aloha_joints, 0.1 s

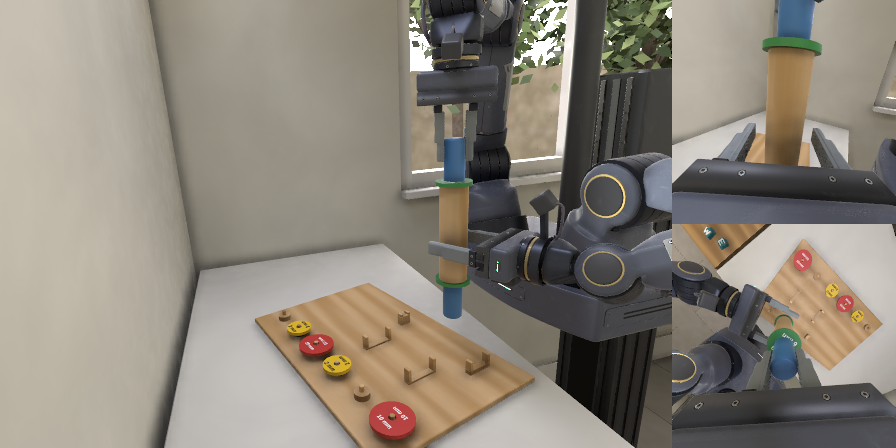R joints -75 41 -33 71 7 88 164, 338 136 366, 0 -1 -100, 88 -48 0, 31. L joints 94 59 66 140 44 29 29, 340 132 221, 48 -88 0, -88 -48 0, 76. Torso joints 517. Base. Camera 669 693 438, -23 -94 -27, -97 25 -7
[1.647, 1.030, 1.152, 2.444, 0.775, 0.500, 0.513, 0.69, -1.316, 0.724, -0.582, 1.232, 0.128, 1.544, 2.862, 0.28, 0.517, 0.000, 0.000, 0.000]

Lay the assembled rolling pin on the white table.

[1.657, 1.007, 1.192, 2.453, 0.801, 0.505, 0.529, 0.69, -1.316, 0.723, -0.582, 1.228, 0.128, 1.547, 2.862, 0.21, 0.517, 0.000, 0.000, 0.000]
